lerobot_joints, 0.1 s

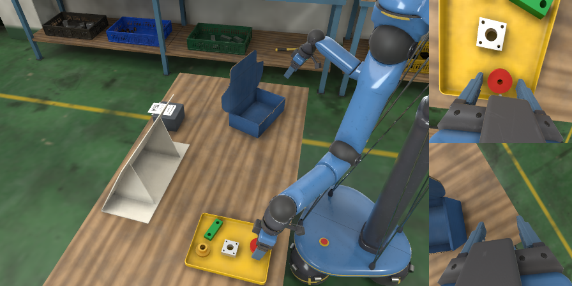R joints 5 -2 117 0 -90 0, 502 -250 122, 42 -4 -91, -8 -100 0, 69. L joints 75 8 90 12 -91 -59, 241 623 22, 23 6 -97, 26 -97 0, 74. Torso joints 721. Base. Camera 28 1171 1027, 40 -61 -69, -85 -52 -4
{"right_j1.pos": 4.6, "right_j2.pos": -1.8, "right_j3.pos": 117.1, "right_j4.pos": -0.1, "right_j5.pos": -90.2, "right_j6.pos": 0.0, "right_grip.pos": 74, "left_j1.pos": 74.6, "left_j2.pos": 8.2, "left_j3.pos": 89.8, "left_j4.pos": 12.1, "left_j5.pos": -90.9, "left_j6.pos": -58.7, "left_grip.pos": 79, "t1.pos": 721.5, "forward.pos": 0.0, "left.pos": 0.0, "turn_left.pos": 0.0}

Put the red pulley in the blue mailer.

{"right_j1.pos": 4.6, "right_j2.pos": -1.8, "right_j3.pos": 117.1, "right_j4.pos": -0.1, "right_j5.pos": -90.2, "right_j6.pos": 0.1, "right_grip.pos": 74, "left_j1.pos": 74.7, "left_j2.pos": 8.3, "left_j3.pos": 89.7, "left_j4.pos": 12.1, "left_j5.pos": -90.9, "left_j6.pos": -58.8, "left_grip.pos": 37, "t1.pos": 721.4, "forward.pos": 0.1, "left.pos": -0.1, "turn_left.pos": 0.0}
